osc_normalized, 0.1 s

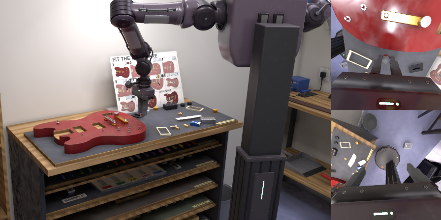R 305 -191 438, 0 1 -100, -51 -86 0, 110. L 281 409 92, 0 0 -100, 88 47 0, 21. Base. Camera -1466 696 714, 92 -21 -32, -20 -98 5

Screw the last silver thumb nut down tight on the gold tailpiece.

[0.000, -0.002, 0.000, 0.000, 0.000, 0.000, -1.00, -0.036, 0.059, 0.050, 0.002, -0.002, 0.162, 1.00, 0.000, 0.000, 0.000]
